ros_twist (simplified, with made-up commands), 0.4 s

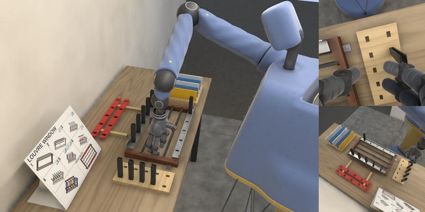R 475 214 192, 0 0 -100, -12 99 0, 34, tips 0 -29 177, 15 27 178, -15 28 178. Base. Camera -242 1155 1213, 51 -66 -55, -78 -62 3

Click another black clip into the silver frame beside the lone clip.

twist: {linear: {x: -0.042, y: 0.132, z: -0.045}, angular: {x: 0.00, y: 0.00, z: 0.01}}
gripper: {position: 0.034}
thumb: {thumb_x: 0.000, thumb_y: 0.000, thumb_z: 0.000}
index: {index_x: 0.000, index_y: 0.000, index_z: 0.000}
middle: {middle_x: 0.000, middle_y: 0.000, middle_z: 0.000}
cmd_vel: {linear: {x: 0.000, y: 0.000}, angular: {z: 0.000}}
